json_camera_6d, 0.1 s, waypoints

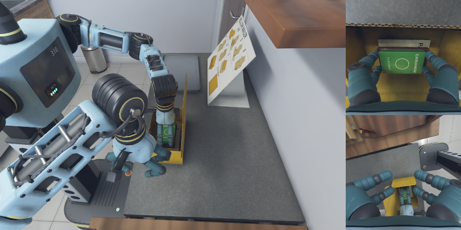R -76 128 466, 4 69 72, -96 -17 21, 36, tips 19 -26 110, 19 26 111, -19 26 111, -19 -26 110. L -21 63 748, 4 69 73, 9 -73 68, 91, tips 18 51 131, 19 -56 131, -19 -56 131, -19 51 131. Base. Camera 1494, -4 -69 -72
{"right": {"position": [-0.076, 0.128, 0.466], "rotation": [-0.263, 0.703, -0.661, -0.964, -0.166, 0.208], "gripper": 0.036, "thumb": [0.019, -0.026, 0.110], "index": [0.019, 0.026, 0.111], "middle": [-0.019, 0.026, 0.111], "ring": [-0.019, -0.026, 0.110]}, "left": {"position": [-0.021, 0.063, 0.748], "rotation": [-0.996, -0.038, 0.085, 0.086, -0.725, 0.683], "gripper": 0.091, "thumb": [0.018, 0.051, 0.131], "index": [0.019, -0.056, 0.131], "middle": [-0.019, -0.056, 0.131], "ring": [-0.019, 0.051, 0.131]}, "base": [0.000, 0.000, 0.000]}

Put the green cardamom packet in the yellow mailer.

{"right": {"position": [-0.076, 0.129, 0.465], "rotation": [-0.258, 0.703, -0.663, -0.965, -0.159, 0.207], "gripper": 0.036, "thumb": [0.019, -0.027, 0.110], "index": [0.019, 0.027, 0.111], "middle": [-0.019, 0.027, 0.111], "ring": [-0.019, -0.026, 0.110]}, "left": {"position": [-0.021, 0.063, 0.749], "rotation": [-0.996, -0.039, 0.084, 0.087, -0.726, 0.682], "gripper": 0.108, "thumb": [0.018, 0.062, 0.131], "index": [0.019, -0.065, 0.131], "middle": [-0.019, -0.065, 0.131], "ring": [-0.019, 0.062, 0.131]}, "base": [0.000, 0.000, -0.001]}
